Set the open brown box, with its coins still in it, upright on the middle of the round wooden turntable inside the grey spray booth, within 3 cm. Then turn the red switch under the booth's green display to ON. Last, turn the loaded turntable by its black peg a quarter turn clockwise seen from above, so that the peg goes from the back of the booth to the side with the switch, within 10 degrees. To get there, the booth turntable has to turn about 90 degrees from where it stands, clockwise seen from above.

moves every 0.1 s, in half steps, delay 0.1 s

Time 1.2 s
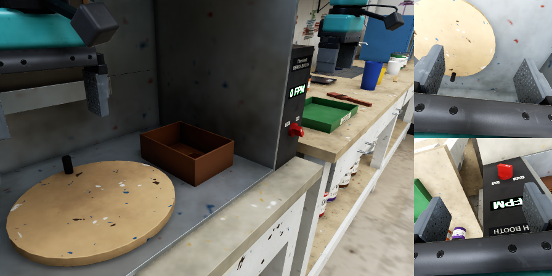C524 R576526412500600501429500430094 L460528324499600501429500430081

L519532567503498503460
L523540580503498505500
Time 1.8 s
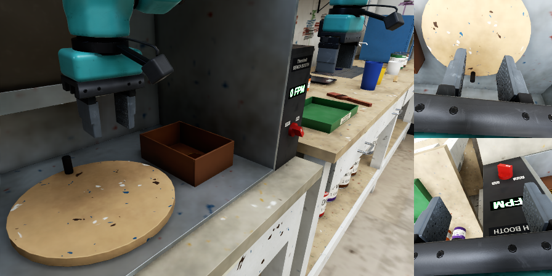C524 R576526412500600501429500430094 L468541351495600504431500428041

L527542589506498505500
L527542589506500505500
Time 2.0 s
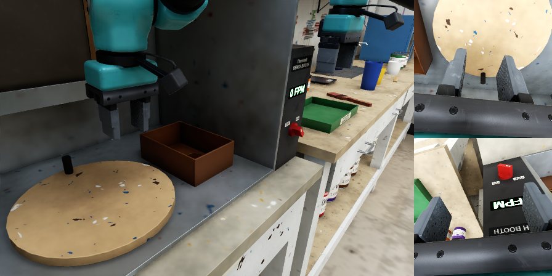C524 R576526412500600501429500430094 L471546361493600506431500427041

L524544589505498504500
L524544589505498504500
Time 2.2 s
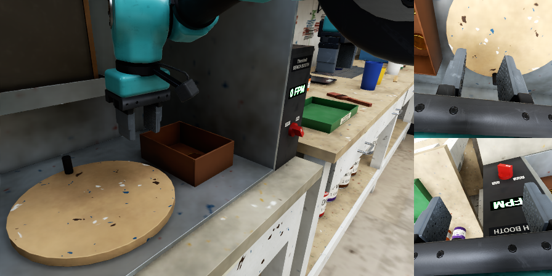C524 R576526412500600501429500430094 L474550370492599508432500427041

L525544587503498505500
L525542587503498505500
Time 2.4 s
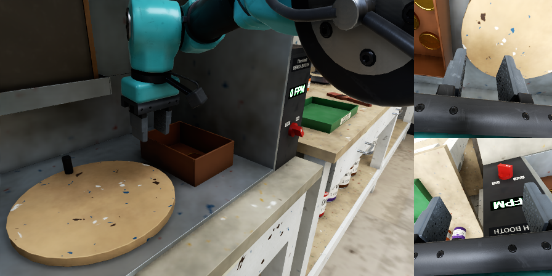C524 R576526412500600501429500430094 L477555380490599509432500426041

L522538579505498504500
L518532565505498504500
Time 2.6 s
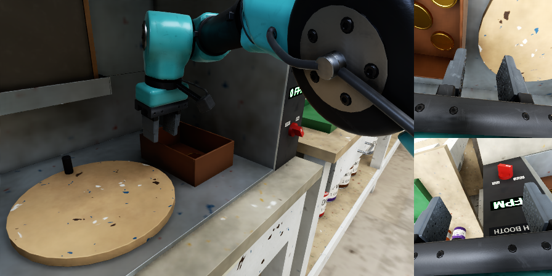C524 R576526412500600501429500430094 L480560389488599510433500426041

L512520542
L506510518
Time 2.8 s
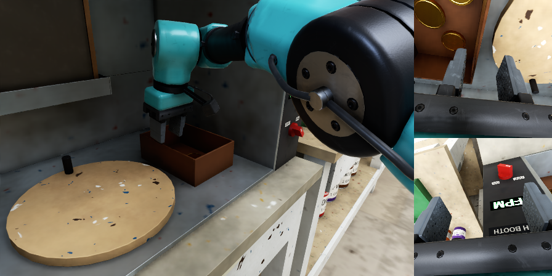C524 R576526412500600501429500430094 L481562394487599511433500426041

hold
hold
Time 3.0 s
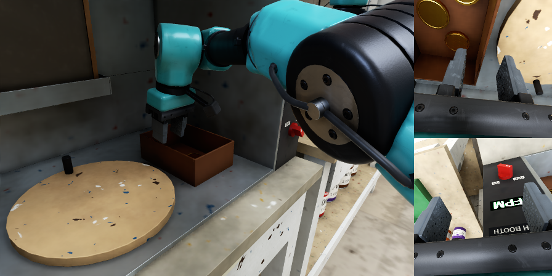C524 R576526412500600501429500430094 L481562394487599511433500426041

L498504499
L496524502
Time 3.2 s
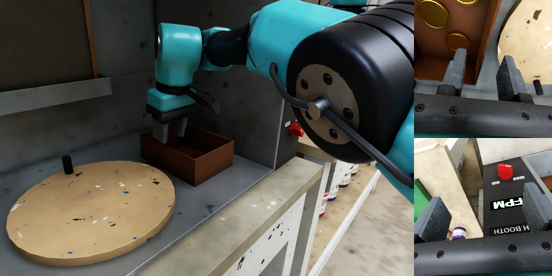C524 R576526412500600501429500430094 L481563394487599511433500426041

L492544506500502500488
L491556508
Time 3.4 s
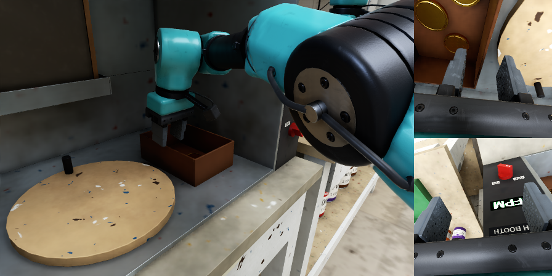C524 R576526412500600501429500430094 L481567395487599511433500426036

L490556505502500501480
L493548505
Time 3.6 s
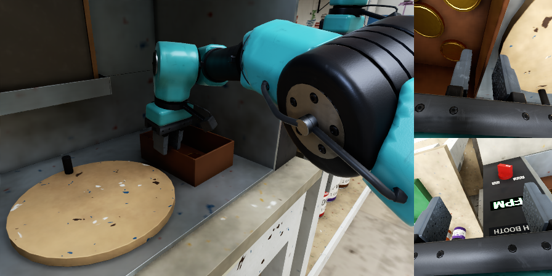C524 R576526412500600501429500430094 L480574396487598512433500426020

L495534503500502500500
L496518502
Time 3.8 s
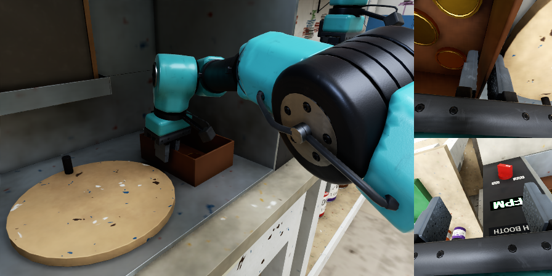C524 R576526412500600501429500430094 L479578396487598512432500427016

L499506502
hold
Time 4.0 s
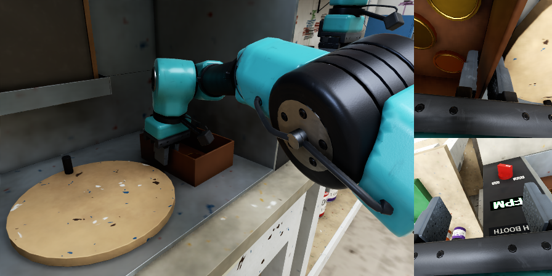C524 R576526412500600501429500430094 L479578396487598512432500427016

L500500500500500500484
hold
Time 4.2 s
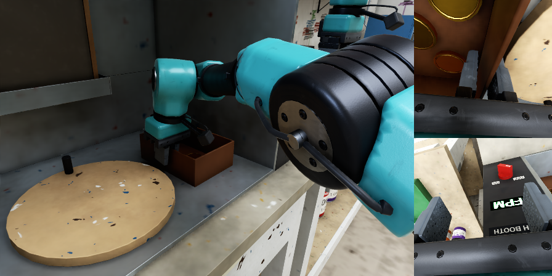C524 R576526412500600501429500430094 L479578396487598512432500427016

hold
hold
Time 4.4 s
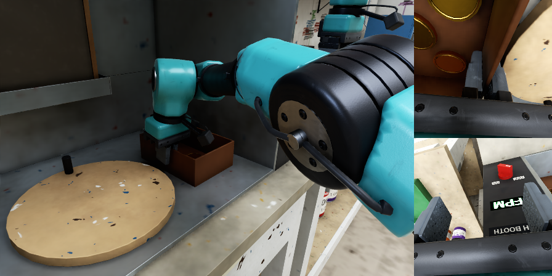C524 R576526412500600501429500430094 L479578396487598512432500427004

hold
hold
L500480500
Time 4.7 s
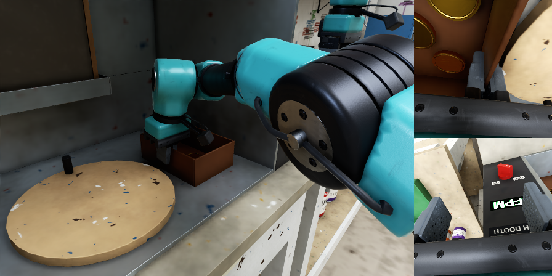C524 R576526412500600501429500430094 L479578396487598512432500427004

L500460500
L502448501
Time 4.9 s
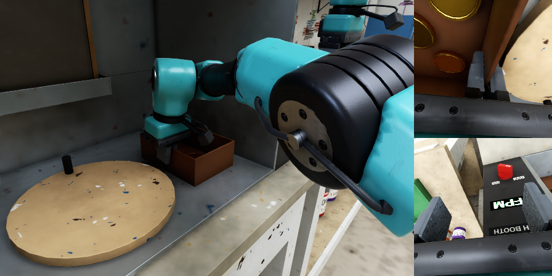C524 R576526412500600501429500430094 L479576396487598511432499427004

L500450500
L500466500
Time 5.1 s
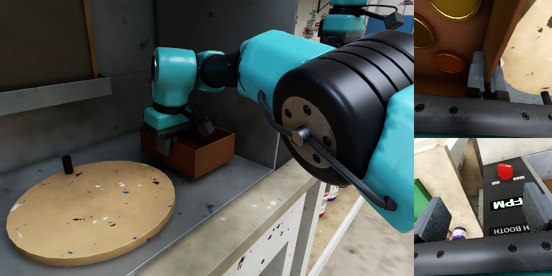C524 R576526412500600501429500430094 L479571396487598511432499427004

hold
hold
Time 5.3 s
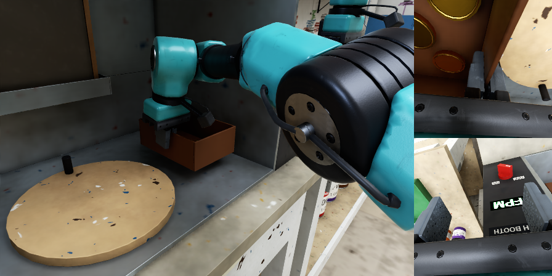C524 R576526412500600501429500430094 L479568396487598511432499427004

hold
L499498483501484498500
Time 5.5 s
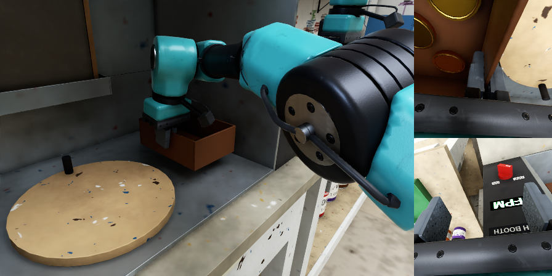C524 R576526412500600501429500430094 L479568396486598511433499426004

L497498463503468497500
L493494447503456497500
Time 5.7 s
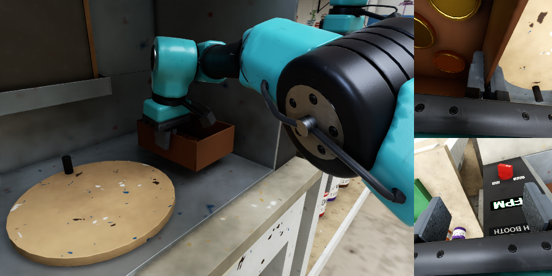C524 R576526412500600501429500430094 L478568392486598510442500419004

L491496437501446498500
L489496433500442500500
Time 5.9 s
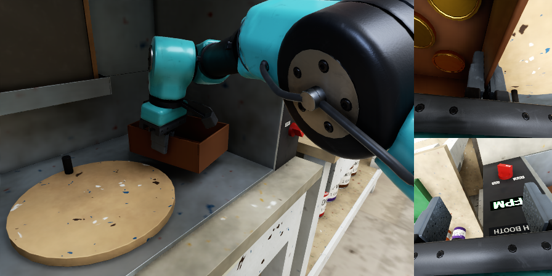C524 R576526412500600500429500430094 L477568386484598507460500408004

L488498431501440498500
L488498434501442498500
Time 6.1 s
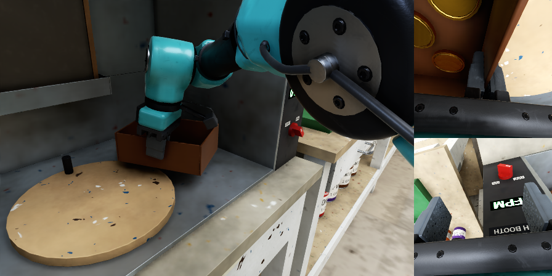C524 R576526412500600500429500430094 L475568378483598503482500402004

L485496434501440498500
L484496439501440498500
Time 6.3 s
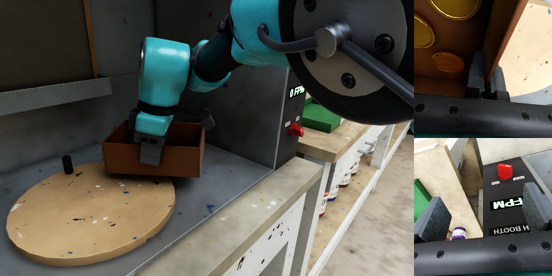C524 R576526412500600500429500430094 L474568371483598499505500400004

L480496441500442500500
L477496446500442500500
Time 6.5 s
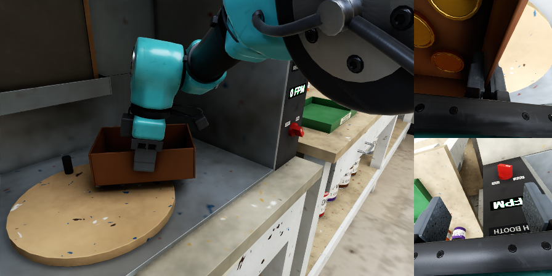C524 R576526412500600500429500430094 L471568364483598495528500404004

L475498452501444498500
L473500461503450500500
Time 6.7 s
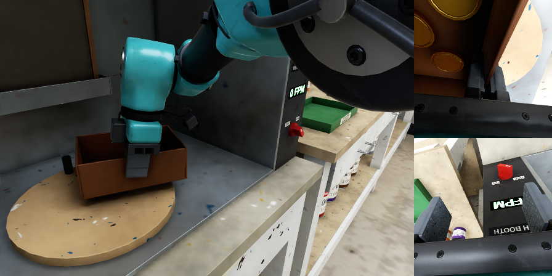C524 R576526412500600500429500430094 L468568359486599491548499412004

L475500465502456501500
L478508471502464501500
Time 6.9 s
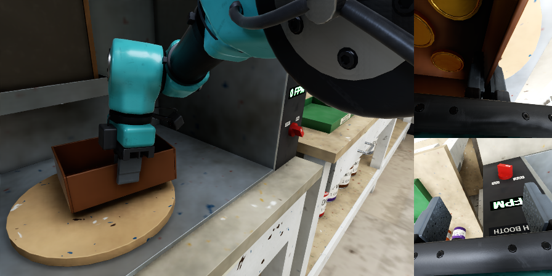C524 R576526412500600501429500430094 L465568355487599489563500423004

L483518477502470501500
L489524488500482500500
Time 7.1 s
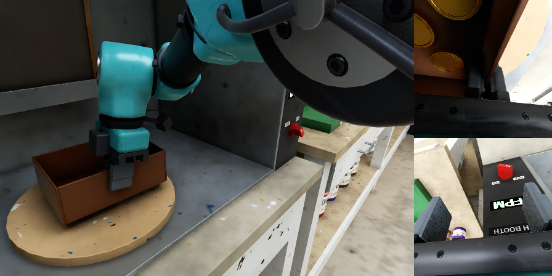C524 R576526412500600501429500430094 L463570352488599488572500431004

L495524496500494500500
L498514499
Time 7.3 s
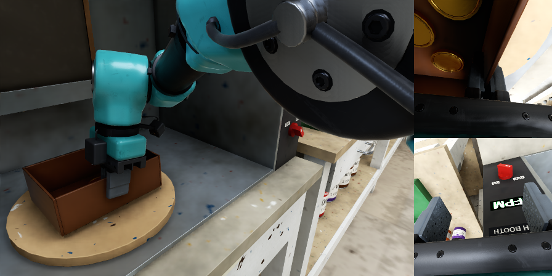C524 R576526412500600501429500430094 L463573352489599487574500433004

L501504498
L502502501500500500500
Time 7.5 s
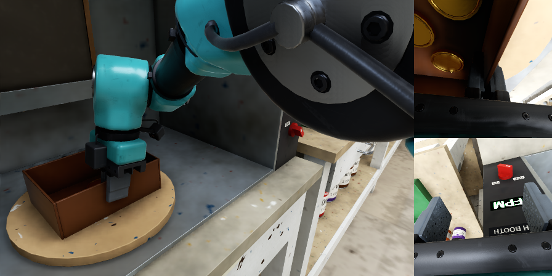C524 R576526412500600501429500430094 L463573351488599488574500433004

hold
hold
R497508497500492513460 L500504500498500499540
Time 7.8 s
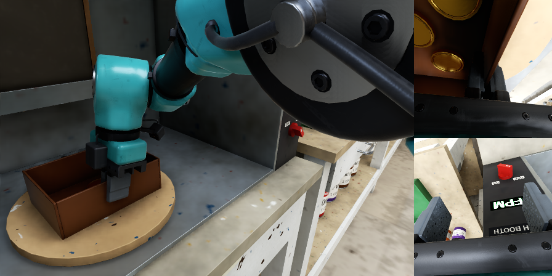C524 R576526412500600501429500430094 L463573352488599488574501433004

R492518493501484527460 L500504500498500499540
R491524492504478538460 L500502500500500500538
